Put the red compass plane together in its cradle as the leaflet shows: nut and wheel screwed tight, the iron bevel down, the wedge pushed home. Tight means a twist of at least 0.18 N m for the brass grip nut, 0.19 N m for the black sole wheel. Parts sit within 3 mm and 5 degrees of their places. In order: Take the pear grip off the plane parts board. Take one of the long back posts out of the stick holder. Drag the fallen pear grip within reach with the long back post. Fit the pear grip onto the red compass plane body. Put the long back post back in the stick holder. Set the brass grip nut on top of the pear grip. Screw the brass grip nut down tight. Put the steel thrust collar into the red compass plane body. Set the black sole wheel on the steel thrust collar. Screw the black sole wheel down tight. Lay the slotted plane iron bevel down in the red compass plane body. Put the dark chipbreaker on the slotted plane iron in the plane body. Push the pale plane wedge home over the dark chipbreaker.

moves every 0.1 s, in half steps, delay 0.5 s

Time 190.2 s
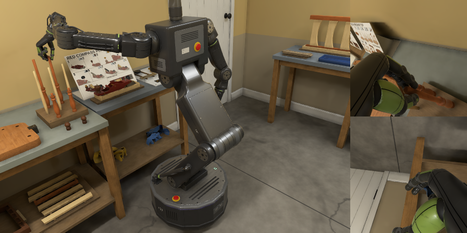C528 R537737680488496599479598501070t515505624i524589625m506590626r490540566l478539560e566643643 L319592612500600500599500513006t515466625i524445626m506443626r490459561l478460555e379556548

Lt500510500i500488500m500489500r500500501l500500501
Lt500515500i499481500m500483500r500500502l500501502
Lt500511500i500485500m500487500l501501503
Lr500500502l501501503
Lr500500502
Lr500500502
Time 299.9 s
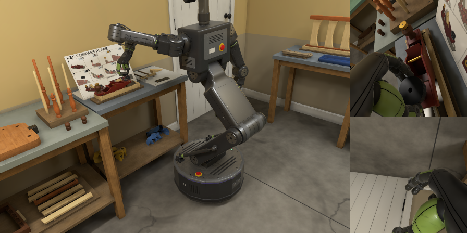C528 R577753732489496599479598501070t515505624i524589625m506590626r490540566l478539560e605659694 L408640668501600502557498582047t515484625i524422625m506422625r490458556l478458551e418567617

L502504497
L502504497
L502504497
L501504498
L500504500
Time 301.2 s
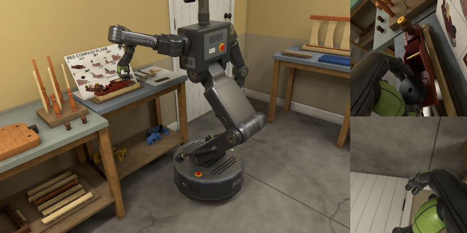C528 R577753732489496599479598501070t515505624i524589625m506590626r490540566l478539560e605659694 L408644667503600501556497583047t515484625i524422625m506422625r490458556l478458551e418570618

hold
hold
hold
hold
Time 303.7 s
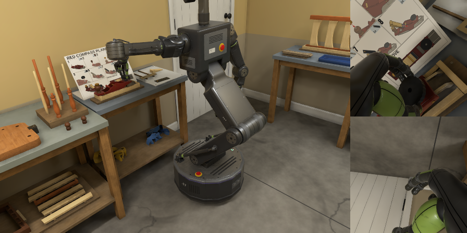C528 R577753732489496599479598502070t515505624i524589625m506590626r490540566l478539560e605659694 L408645667500600500547500412047t515484624i524422625m506421626r490457556l478458551e424579572

L503500502500596500500
L503498502501594498500
L502498501501594498500
L500498503500594500500
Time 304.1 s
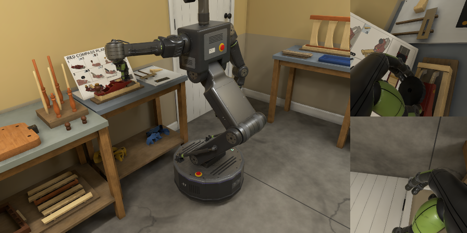C528 R577753732489496599479598502070t515505624i524589625m506590626r490540566l478539560e605659694 L408645667501600500474500404047t514484624i524422625m505421626r490457556l478458551e421580578

L502498504500594500500
L503498502500588500500
L502498501499558502500
L502498501
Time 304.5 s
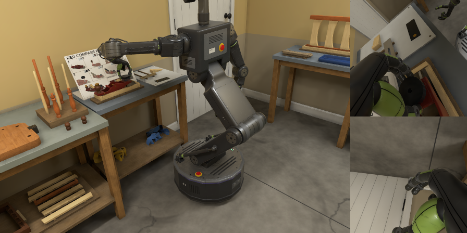C528 R577753732489496599480598502070t515505624i524589625m506590626r490540566l478539560e605659694 L408645667500600500422500438047t514485624i523423625m505422626r490457556l478458551e417581590

L502498501499504502500
hold
Lt500488498i499505499m501504499e500490507
Lt500496500i500502500m500501500
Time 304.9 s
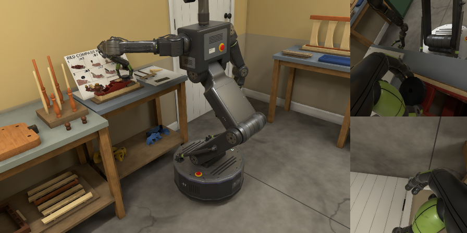C528 R577753732489496599480598501070t515505624i524589625m506590626r490540566l478539560e605659694 L408645667501600501400501502047t515485624i524423625m506423626r490457556l478458551e415583607

L499500502498494499500t500501500i500499500m500499500
L499500502500460500500t500503500i500497500m500497500
L500500500499420502500t500505500i500495500m500495500
L501500496499402502500t500507500i500494500m500493500r500501502l500500502e506498409
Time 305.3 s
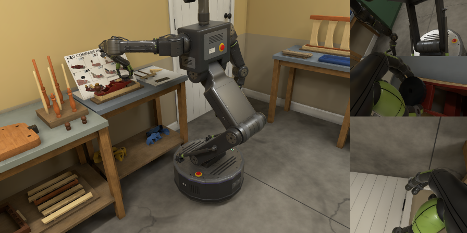C528 R577753732489496599480598502070t515505624i524589625m506590626r490540566l478539560e605659694 L408645667500600501401500512047t516485624i524423625m506423626r490457556l478458551e415583610

L501498496499396502500t499504500m500495500r500502506l500501503
L501496498500396503500i500498500m500498500r500501504
L501498498502396501500r500502507l501502505
L503498500502404501500r500501505l500501503e526498423
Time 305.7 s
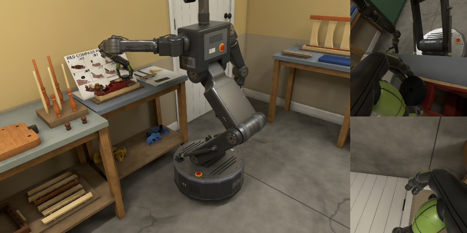C528 R577753732489496599479598501070t515505624i524589625m506590626r490540566l478539560e606660694 L408645668500600500400500499051t516487624i524420626m506421626r490457556l478458551e415582608

L502498501502414501500r500501505l500500503
L502498501499420502500t500499500l500500502
L500500500499424502500
L502498501500428503500
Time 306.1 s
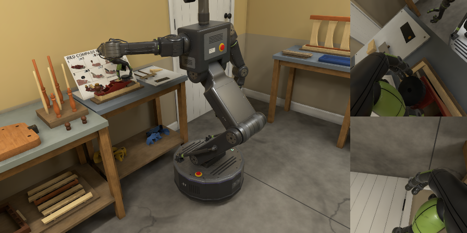C528 R577753732489496599479598502070t515505624i524589625m506590626r490540566l478539560e605659694 L407645667500600499428499431062t515492624i524415626m506415626r490459560l478459554e418582588

L503498502502430501500l501500501
L500498503500428500500
L499498502499428502500l500501501
L500498503500424503500l500501501
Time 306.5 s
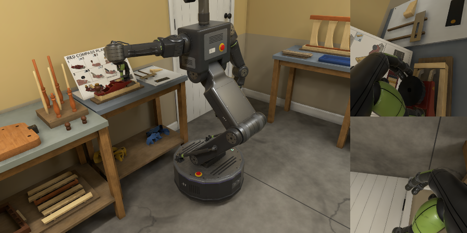C528 R577753732489496599479598502070t515505624i524589625m506590626r490540566l478539560e605659694 L408645667500600499486499401062t515492624i524415626m506415626r490460565l478460558e423582574

L500498503500416503500
L499498504499408502500
L499496504499402502500
L499498504499398502500
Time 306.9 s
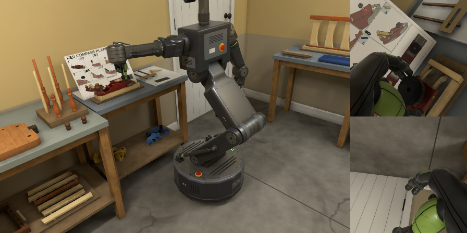C528 R577753732489496599479598502070t515505624i524589625m506590626r490540566l478539560e605659694 L408645666501600499544499410061t515491624i524415626m506415626r490460566l479460559e424583571

L500498503499396502500e477488609
L500498503499396502500
L500498503497396500500e492496600
L502500501497394500500e499492595
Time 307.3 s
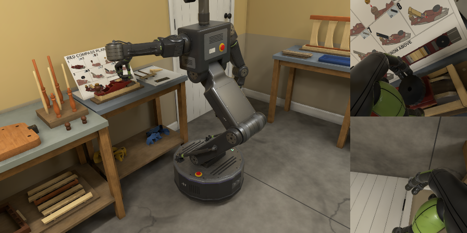C528 R577753732489496599479598502070t515505624i524589625m506590626r490540566l478539560e605659694 L408645667500600500585499447061t515491624i524415626m506415626r490460566l479461560e421581579

L502498501497396500500e508466589
L502498501497406500500e510462571
L502498501498444499500
L500498500500482500500
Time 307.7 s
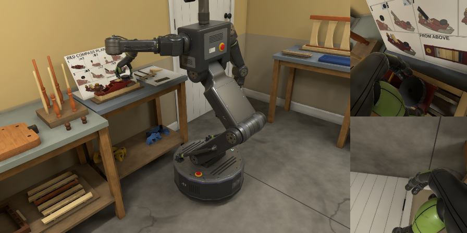C528 R577753732489496599479598502070t515505624i524589625m506590626r490540566l478539560e605659694 L408645667500600501598500520061t515491624i524415626m506415626r490460566l479461560e416580600

L500498500500498500500
L500498500e502492504
hold
hold
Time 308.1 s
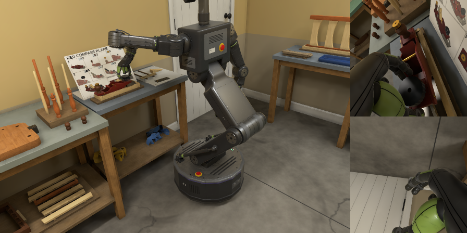C528 R577753732489496599479598501070t515505624i524589625m506590626r490540566l478539560e605659694 L408645667500600500557500582061t515491624i524415626m506415626r490460566l479461560e417575618

Lt500495500i500505500m500505500
L500500500
L500500500500502500500t500495500m500505500
L502500501t500496500i500505500m500501500
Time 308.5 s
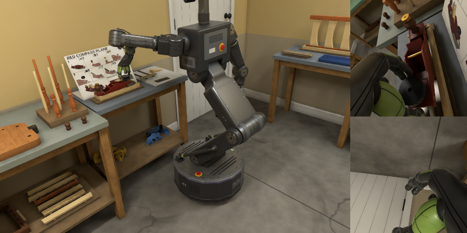C528 R577753732489496599479598501070t515505624i524589625m506590626r490540566l478539560e605659694 L408645668500600500550500587061t515491624i524415626m506415626r490460566l479461560e417574619

L502500501500502500500t500496500i500505500
Lt500496500i499500500
L502498501500502500500t500496500
L502498501500510500500i499503499m500503499l500500499
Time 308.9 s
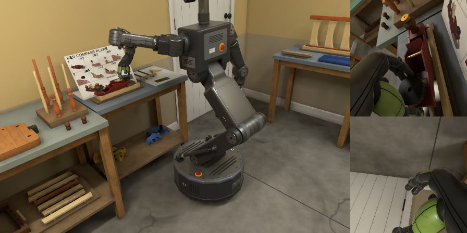C528 R577753732489496599479598501070t515505624i524589625m506590626r490540566l478539560e605659694 L408645668500600500550500587054t515488624i524419626m506418626r490460566l479461560e417574619

L500500500501544498500t500493499i500507499m500506499r500499498l500499498
L501500498501582498500t500489498i500510499m500508498r500500497l501500497
L501498498501600498500l501499497e499484436
L501498498500602500500t500488498r500500497
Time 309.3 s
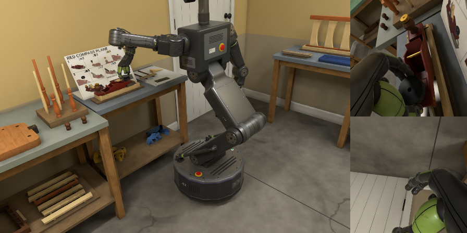C528 R577753732489496599479598502070t515505624i524589625m506590626r490540566l478539560e605659694 L408645668500600500551500586050t515484624i524420626m506419626r490460566l479461560e417574619

L501498498500602500500t500487498r500500497l501500498
L503500500500602497500l500500498
L501500498500602497500r500500497l500500498
L501500498501602498500
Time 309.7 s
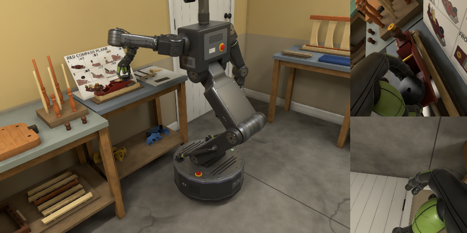C528 R577753732489496599479598501070t515505624i524589625m506590626r490540566l478539560e605659694 L408645668500600500576500565048t515483624i524421625m506420625r490459564l479461558e417573614

L500500497501598498500r500499497l500499498
L498500499500592497500
L500502500500584497500
L500502500501574496500r499499498l500499498
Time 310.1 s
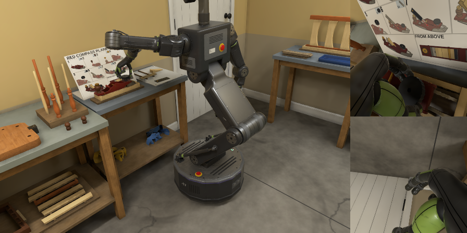C528 R577753732489496599479598502070t515505624i524589625m506590626r490540566l478539560e606660694 L408645667500600499600500493047t515483624i524422625m506421625r490460561l479460555e418573595

L498500499501568496500
L498500499501568498500
L500500500500568500500r500498499
L499500502498568499500e490514515
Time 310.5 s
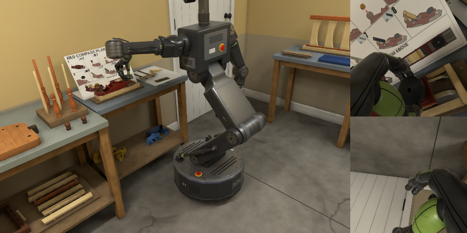C528 R577753732489496599479598502070t515505624i524589625m506590626r490540566l478539560e606660694 L408645667500600499563499422047t515483624i524422625m506421625r490459558l479459553e424580573

L499500502500572497500e485524524
L499500502501580498500
L500500503500588500500
L500498503500598500500
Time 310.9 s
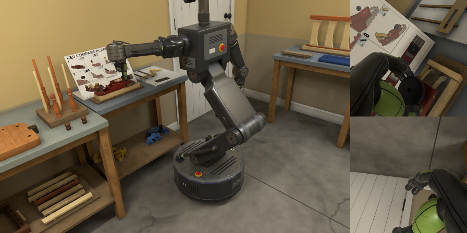C528 R577753732489496599479598502070t515505624i524589625m506590626r490540566l478539560e606660694 L408645667500600500522500402047t515483624i524422625m506421625r490458556l478458551e425581571

L499498504501602498500
L499498504500604497500
L499498504500604500500
L499498504500604500500e492496597
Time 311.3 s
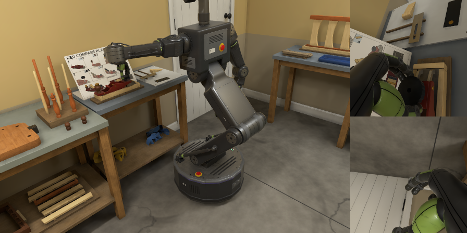C528 R577753732489496599479598502070t515505624i524589625m506590626r490540566l478539560e605660694 L408645667500600500469500405047t515484624i524422625m506421625r490457556l478458551e422584576

L499496504500592500500
L500496503497552500500e500490552
hold
L502496501499502502500
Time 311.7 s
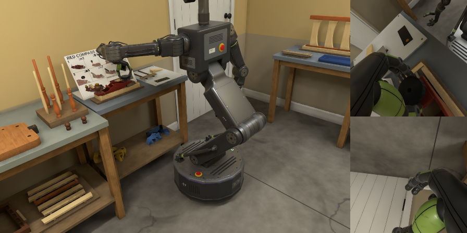C528 R577753732489496599479598502070t515505624i524589625m506590626r490540566l478539560e606659694 L407645667501600500412501452047t516484624i524422625m506421625r490457556l478458551e416586594

hold
Lt499491499i499505500m500503500
Lt500498500i500501500m500501500
L502498501499488502500t500502500i500499500m500499500
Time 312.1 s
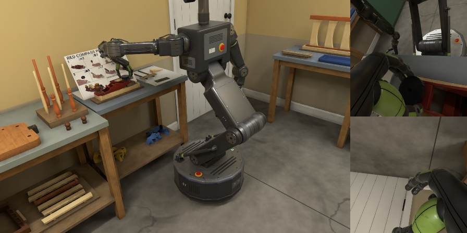C528 R577753732489496599480598501070t515505624i524589625m506590626r490540566l478539560e605659694 L407645667501600500401501510047t516484624i524422625m506421625r490457556l478458551e415586610

L502498501499448502500t500504500i500497500m500497500
L501498498499414502500t500507500i500494500m500494500r500501501l500500501
L501500496500400500500t499506500i499494500m500496500r500502504l500501504e511498402
L502500497502394501500t499504500i500497500l500501503
L502498497500394503500t499501500r500502506l501502505
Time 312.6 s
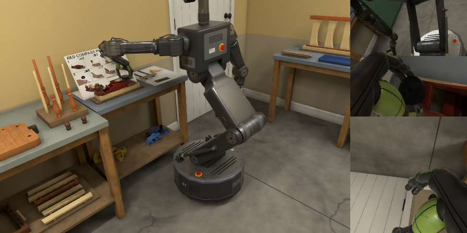C528 R577753732489496599479598502070t515505624i524589625m506590626r490540566l478539560e605659694 L407645667500600500401500510049t517484624i524421626m506420625r490457556l478458551e415585609

L501498498499398502500r500500504l500500503e528496409
L503500500500406500500r500500504l500500503
L503500500502414501500r500499503l500500502
L502498501500418503500r500501503
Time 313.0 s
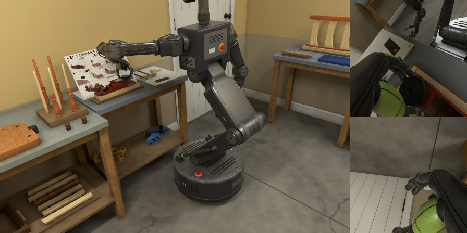C528 R577753732489496599480598502070t515505624i524589625m506590626r490540566l478539560e605659694 L407645667500600499409500459059t516490625i524416626m506416625r490458557l478459552e416586596

L502498501499424502500r500500502
L502498501499428502500i499500500r500501501l501500501
L502500501500428500500e506496492
L500500503502428501500
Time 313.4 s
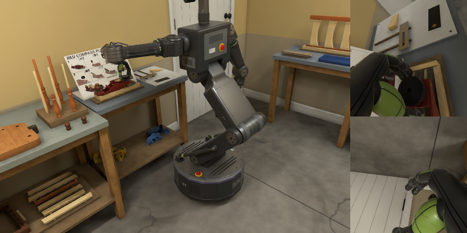C528 R577753732489496599479598502070t515505624i524589625m506590626r490540566l478539560e605659694 L408645667500600499462499407061t515491625i524415626m506416625r490459563l478460557e421585578

L500498503500426503500l500501501
L500498503499420502500
L499496504499412502500
L501498506499406502500
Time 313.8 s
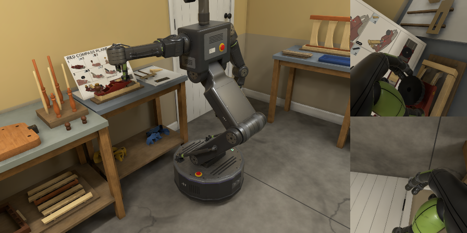C528 R577753732489496599479598502070t515505624i524589625m506590626r490540566l478539560e605659694 L408645666500600499519499402061t515491625i524415626m506416625r490459566l478460558e424585570

L501498506500400503500e469488591
L499500504499396502500
L498498503497396500500
L500498503497396500500e486498603
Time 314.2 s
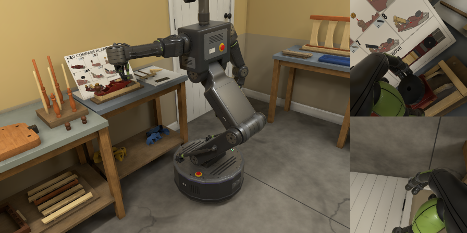C528 R577753732489496599479598502070t515505624i524589625m506590626r490540566l478539560e605659694 L409645666501600500568499427061t515491625i523415626m506416625r490460566l479461559e423584573

Re494498498 L500500503497396500500e494482601
L500502503497396500500e505458597
L502500501496396499500e512448587
L502494501497422500500e513454561
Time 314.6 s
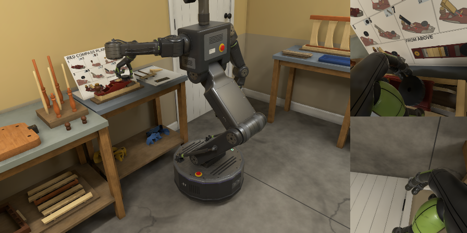C528 R577753732489496599479598501070t515505624i524589625m506590626r490540566l478539560e606660694 L408645667500600501600500491061t515491625i523415626m506416625r490460566l479461560e417583591

L502494501500464500500
L500498500
hold
L500500500498500499500
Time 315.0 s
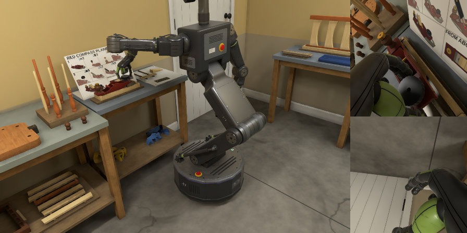C528 R577754732489496599480598501070t515505624i524589625m506590626r490540566l478539560e606660694 L408646668500600501570500571061t515491625i523415626m506416625r490460566l479461560e417576616

hold
Lt500495500i500504500m500505500
L500498500
L500498500500502500500i500504500m500505500
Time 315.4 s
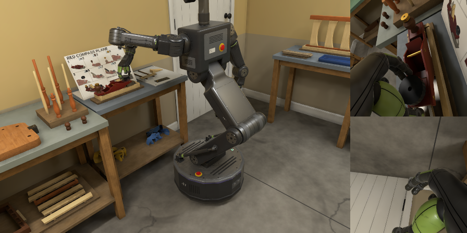C528 R577753732489496599479598501070t515505624i524589625m506590626r490540566l478539560e605660694 L408645668500600500550500587061t515491625i523415626m506416625r490460566l479461560e417573620

L500498500t500496500i500504500m501500500
Lt500496500i500505500m500499500
L500498500502502501500i501500500
Lt500496500i500499500
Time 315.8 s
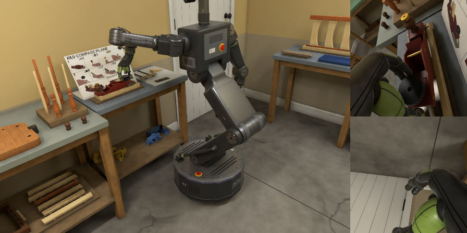C528 R577753732489496599479598501070t515505624i524589625m506590626r490540566l478539560e606659694 L408645668500600500550500587060t515491625i523416626m506416625r490460566l479461560e418573620

L502498501500502500500t500499500i500502500m500501500
L500498500498512499500t500494499i499505499m500504499r500500499l500499499
L501498498500548500500t500489498i500508499m500507499r500500497l501500497
L501498498500584500500t500488498e498484452
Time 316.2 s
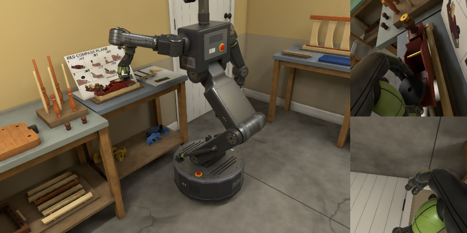C528 R577753732489496599479598501070t515505624i524589625m506590626r490540566l478539560e606659694 L408645668500600500551500586051t515485625i523420626m506418625r490460566l479461560e417573620

L501498498501600498500t500487498i500508499m500506499r500500497l501499497
L501498498501604498500r500500497l501499497
L501500498501602498500
L501500498500602500500r500500497l500500498
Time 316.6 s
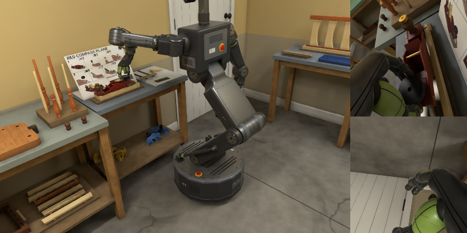C528 R577753732489496599479598501070t515505624i524589625m506590626r490540566l478539560e606659694 L408645668500600500554500584050t516484625i524419626m506418625r490460566l478461559e417573619

L501500498500604500500
L501500498500602497500r500499497l500500498e523544386
L501500498500596497500
L498502499501590498500
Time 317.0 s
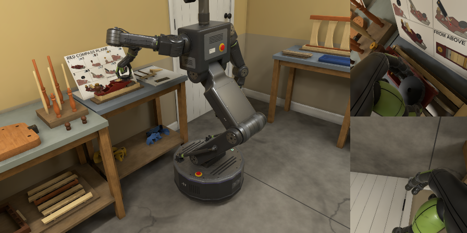C528 R577753732489496599479598502070t515505624i524589625m506590626r490540566l478539560e606660694 L408645668500600500596500529048t515483624i524421625m506420625r490460562l479460556e417571605

L500502500500582497500r499499498l500499499
L500502500500574497500
L500502500501570496500
L498502499501570496500t501487498r500498499l500499499
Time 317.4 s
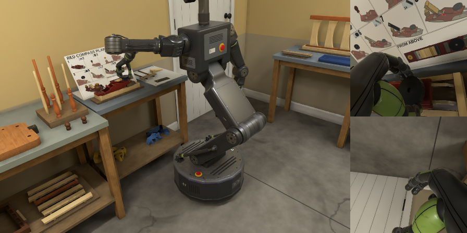C528 R577753732489496599479598502070t515505624i524589625m506590626r490540566l478539560e605659694 L409645667500600499589500453047t515483624i524421625m506420625r490460559l479460553e420577582

L500502500500570497500
L500500500498570499500
L500500503500576497500e483516530
L500500503501582498500
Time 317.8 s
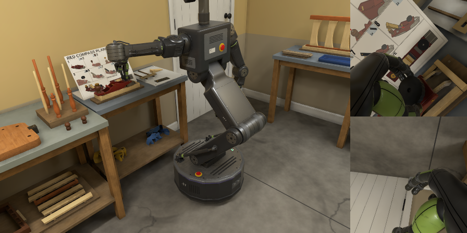C528 R577753732489496599479598502070t515505624i524589625m506590626r490540566l478539560e605659694 L408645667499600499544500410047t515483624i524421625m506420625r490459557l479459552e424581571

L500500503501588498500
L500500503500598500500
L500500503500604500500
L499500504498604499500
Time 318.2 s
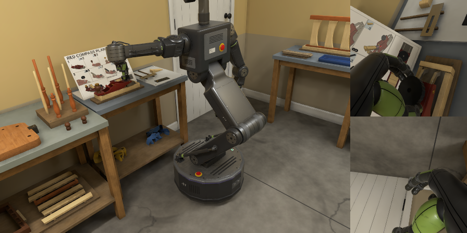C528 R577753732489496599479598502070t515505624i524589625m506590626r490540566l478539560e605659694 L408645667500600499494499400047t515483624i524421625m506420625r490457556l478458551e423582573

L499498504498604499500
L502498504500604500500e490492603
L502498504500584500500
L500498503497544500500
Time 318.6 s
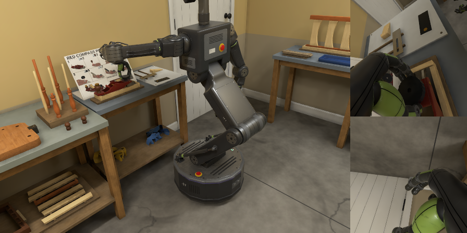C528 R577753732489496599479598502070t515505624i524589625m506590626r490540566l478539560e606660694 L408645667500600500434500424047t515484624i524421625m506421625r490457556l478458551e419585584

hold
L502498501499502502500
hold
Lt499492499i500503500m500502500
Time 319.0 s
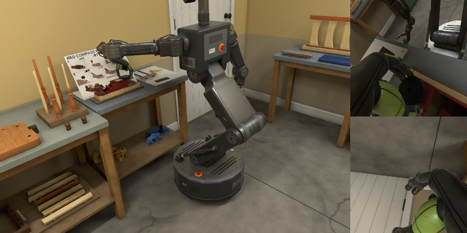C528 R577753732489496599480598502070t515505624i524589625m506590626r490540566l478539560e606660694 L407645667500600501400500492048t516484624i524421625m506421625r490457556l478458551e415586605

Lt500499500i500501500m500501500
L502498501499480502500t500502500i500498500m500498500
L500498500499438502500t500504500i500496500m500496500e501498447
L500500497499408502500t499506500i500494500m500493500r500501502l500501501
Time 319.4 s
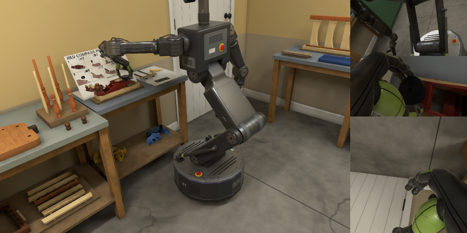C528 R577753732489496599479598502070t515505624i524589625m506590626r490540566l478539560e606660694 L407645667500600500401500512047t517484624i524421625m506421625r490457556l478458551e415585610

L501498496499398502500t499506500m500496500r500502504l500502504
L502498497500396503500t499504500r500501503l501503504e518494400
L503498500500394503500t499501500i499500500r500501506l501501505
L503498500502398501500r500501505
L503498500502406501500r500500504l500500503
